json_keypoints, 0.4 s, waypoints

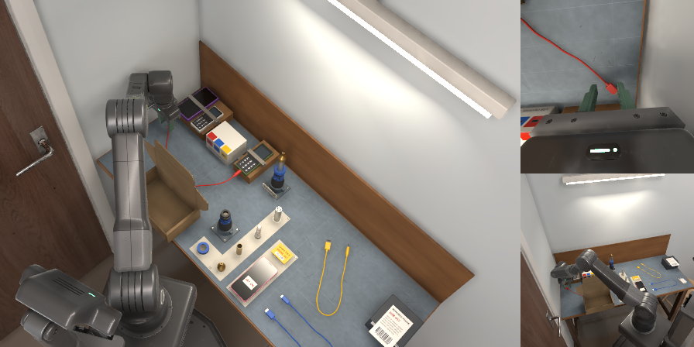R 713 142 48, 0 0 -100, 53 85 0, 36. Base. Camera -320 -318 1644, 50 5 -86, 22 -97 7
{"arm": {"points": [713.3, 141.9, 167.6, 698.1, 118.4, 47.6, 728.1, 166.1, 47.7]}, "base": [0.0, 0.0, 0.000]}

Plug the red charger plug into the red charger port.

{"arm": {"points": [716.1, 141.4, 161.0, 717.8, 115.9, 41.2, 727.7, 164.2, 41.2]}, "base": [0.1, 0.0, 0.000]}
